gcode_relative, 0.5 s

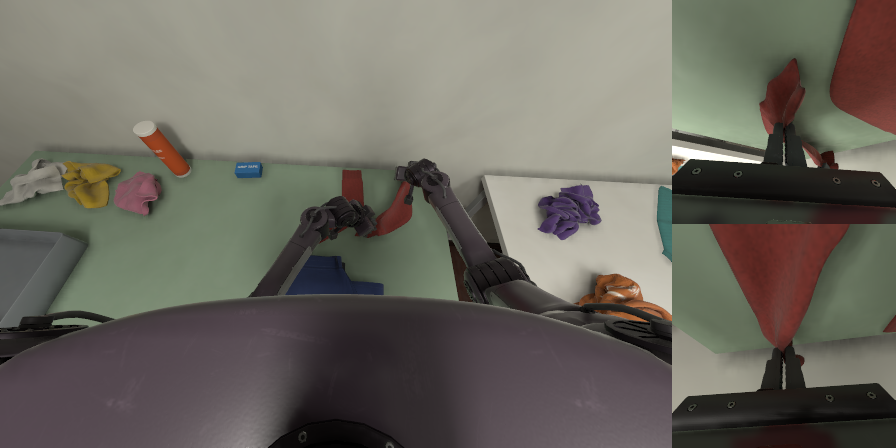R 689 -271 60, 60 -8 -79, 14 99 0, 4. L 485 -127 62, 27 -55 -79, 90 44 0, 3. Base. Head 0 62. Camera 120 -2 743, 47 0 -88, 0 -100 0

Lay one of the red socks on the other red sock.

T1 G91 G1 X-24.2 Y42.2 Z49.3 A0.1 B0.0 C1.6 S5.3
T2 G91 G1 X-38.2 Y34.3 Z49.2 A0.5 B-0.4 C1.5 S0.0
